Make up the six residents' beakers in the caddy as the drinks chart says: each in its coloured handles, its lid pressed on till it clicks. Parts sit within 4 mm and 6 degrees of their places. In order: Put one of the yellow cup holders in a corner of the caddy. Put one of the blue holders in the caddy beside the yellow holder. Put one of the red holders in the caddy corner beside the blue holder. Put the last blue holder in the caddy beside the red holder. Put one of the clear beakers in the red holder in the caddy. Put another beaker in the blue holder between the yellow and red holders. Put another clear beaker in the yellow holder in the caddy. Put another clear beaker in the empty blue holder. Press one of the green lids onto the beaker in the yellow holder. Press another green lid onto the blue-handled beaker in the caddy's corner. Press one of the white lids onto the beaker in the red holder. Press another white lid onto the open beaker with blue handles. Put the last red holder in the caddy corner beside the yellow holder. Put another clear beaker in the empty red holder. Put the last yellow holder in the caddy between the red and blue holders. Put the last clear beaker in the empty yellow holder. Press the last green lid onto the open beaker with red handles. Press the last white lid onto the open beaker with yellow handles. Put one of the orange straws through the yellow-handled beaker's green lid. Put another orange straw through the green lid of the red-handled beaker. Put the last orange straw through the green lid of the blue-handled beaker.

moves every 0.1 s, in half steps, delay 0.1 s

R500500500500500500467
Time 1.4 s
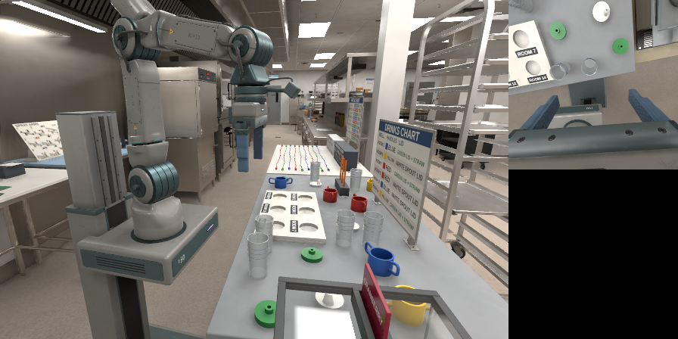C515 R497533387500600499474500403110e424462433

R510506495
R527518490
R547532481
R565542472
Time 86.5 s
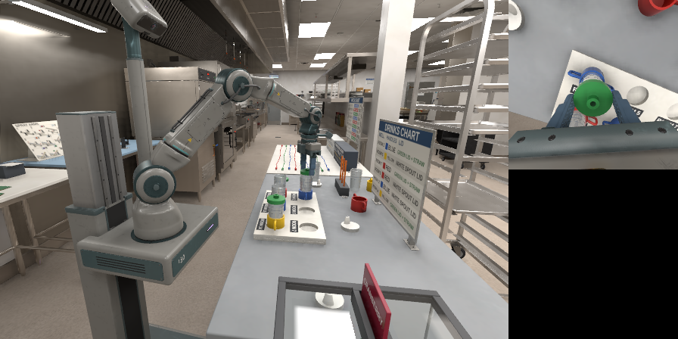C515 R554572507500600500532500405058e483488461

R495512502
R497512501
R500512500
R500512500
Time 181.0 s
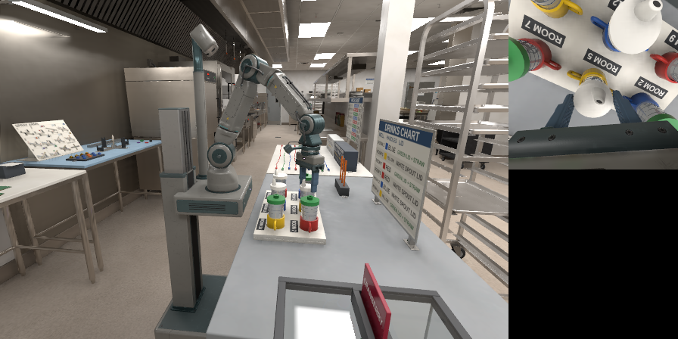C515 R548578474500600500461500592076e499469527

hold
R500490500
R500470500
R509450512500498500500
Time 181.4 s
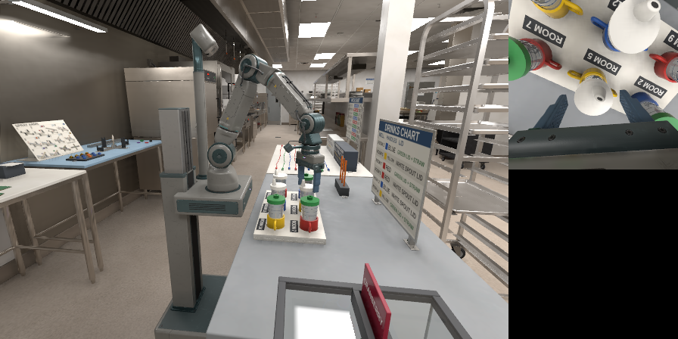C515 R548576474500600500461500592082e499469527

R520438526500494500500
R537444545500486500500
R554466564500480500500
R564484576500474500500
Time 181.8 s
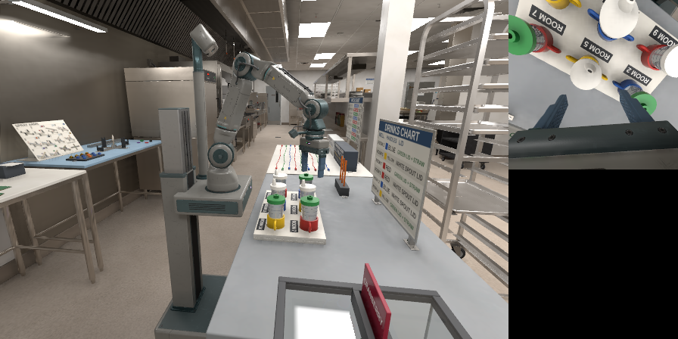C515 R554564481500600500454501589082e493467529

R566490578502470501500
R566490578502468501500
R566492578500466500500
R564492578500466500500
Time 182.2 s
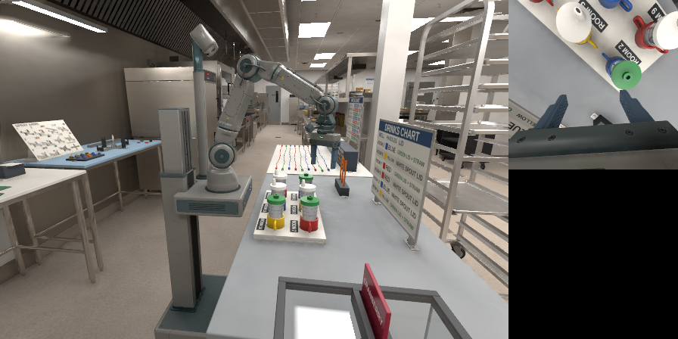C515 R568562499500600500435500576082e496468534

R562490577501466498500
R564490576501466498500
R566490578500466500500
R566492578502466501500e541522529
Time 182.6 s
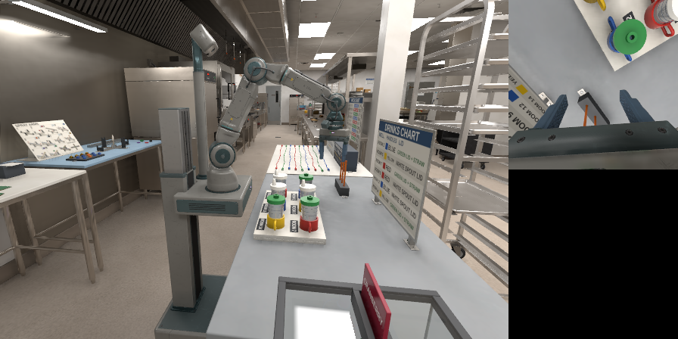C515 R584559518500600499416500554082e505471539

R564492578502468501500
R564492576501472498500
R563494573501476498500
R552502563500482500500
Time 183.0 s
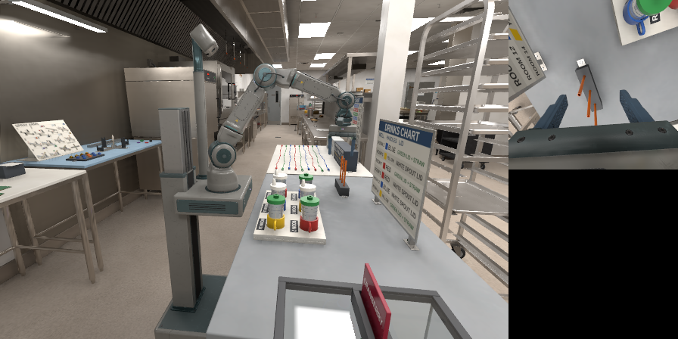C515 R598558535500600500406500534082e514477545

R537516545500488500500
R521518524
R507508509
hold
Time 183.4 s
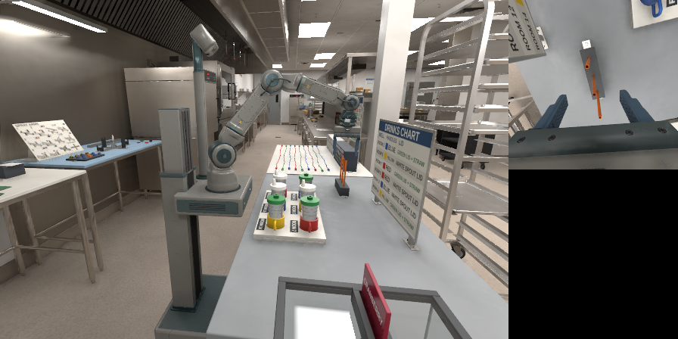C515 R604560541500600500404500529082e519481548

hold
hold
R499504502500498500460
R497510503500498500460
R497520501500500500460
